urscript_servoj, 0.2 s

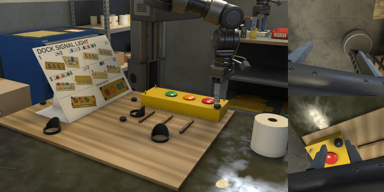R joints 82 28 -102 80 -72 -5 131, 565 -248 106, 1 0 -100, 20 -98 0, 46. L joints -19 120 3 136 -58 7 144, 321 462 284, 0 0 -100, 0 -100 0, 110. Torso joints 834. Base. Camera 1095 -1083 458, -71 62 -34, 66 75 0
servoj([1.4273, 0.4897, -1.7890, 1.4012, -1.2650, -0.0814, 2.2798]) # right
rq_move(148) # right
servoj([-0.3297, 2.0872, 0.0585, 2.3736, -1.0106, 0.1278, 2.5128]) # left
rq_move(0) # left
set_torso([0.834])
set_base([0.000, 0.000, 0.0000])

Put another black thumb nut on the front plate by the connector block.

servoj([1.4402, 0.4675, -1.7911, 1.3808, -1.2728, -0.0655, 2.2841]) # right
servoj([-0.3290, 2.0899, 0.0607, 2.3755, -1.0104, 0.1298, 2.5163]) # left
